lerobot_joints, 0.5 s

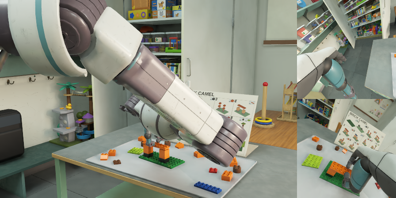R joints 49 41 -50 108 9 -85 81, 707 -235 80, 12 0 -99, 85 -52 10, 7, tips 24 39 133, 26 76 136, 9 55 79. L joints 94 51 -59 118 54 -106 73, 683 236 465, 0 0 -100, -93 -37 0, 119, tips 22 14 152, 30 -130 154, 6 -130 154. Torso joints 520. Camera -559 -514 522, 96 23 -18, 24 -97 -1
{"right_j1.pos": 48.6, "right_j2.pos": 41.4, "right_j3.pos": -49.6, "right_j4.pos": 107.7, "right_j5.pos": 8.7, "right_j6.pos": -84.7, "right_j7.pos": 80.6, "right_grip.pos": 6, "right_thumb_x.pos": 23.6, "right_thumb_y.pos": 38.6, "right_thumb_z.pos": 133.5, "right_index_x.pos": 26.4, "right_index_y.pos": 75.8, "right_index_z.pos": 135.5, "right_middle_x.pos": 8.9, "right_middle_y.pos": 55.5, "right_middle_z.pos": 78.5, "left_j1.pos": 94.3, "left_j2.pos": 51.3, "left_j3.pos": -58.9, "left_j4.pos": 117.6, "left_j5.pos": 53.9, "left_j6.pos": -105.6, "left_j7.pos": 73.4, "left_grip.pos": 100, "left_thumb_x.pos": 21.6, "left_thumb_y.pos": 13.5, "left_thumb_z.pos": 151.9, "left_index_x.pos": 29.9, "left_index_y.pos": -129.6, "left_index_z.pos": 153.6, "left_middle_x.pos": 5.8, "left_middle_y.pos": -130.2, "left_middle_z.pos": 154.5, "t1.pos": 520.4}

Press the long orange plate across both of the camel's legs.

{"right_j1.pos": 48.7, "right_j2.pos": 40.9, "right_j3.pos": -49.6, "right_j4.pos": 107.0, "right_j5.pos": 8.4, "right_j6.pos": -84.9, "right_j7.pos": 80.8, "right_grip.pos": 0, "right_thumb_x.pos": 25.4, "right_thumb_y.pos": 45.1, "right_thumb_z.pos": 130.4, "right_index_x.pos": 27.3, "right_index_y.pos": 69.0, "right_index_z.pos": 131.9, "right_middle_x.pos": 8.9, "right_middle_y.pos": 54.7, "right_middle_z.pos": 79.0, "left_j1.pos": 94.3, "left_j2.pos": 51.3, "left_j3.pos": -58.9, "left_j4.pos": 117.6, "left_j5.pos": 53.9, "left_j6.pos": -105.6, "left_j7.pos": 73.4, "left_grip.pos": 100, "left_thumb_x.pos": 21.6, "left_thumb_y.pos": 13.5, "left_thumb_z.pos": 151.9, "left_index_x.pos": 29.9, "left_index_y.pos": -129.6, "left_index_z.pos": 153.6, "left_middle_x.pos": 5.8, "left_middle_y.pos": -130.2, "left_middle_z.pos": 154.5, "t1.pos": 520.4}
